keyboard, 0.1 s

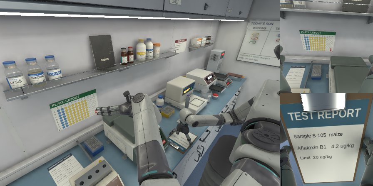R 320 804 760, -1 100 1, -71 -1 71, 126, tips 0 -87 138, 12 86 139, -12 86 139. L -121 370 585, -69 21 69, 71 0 71, 126, tips 0 97 130, 12 -95 133, -12 -96 133. Camera 811, 1 47 88, 100 -1 0

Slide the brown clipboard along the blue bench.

R> d9 s10
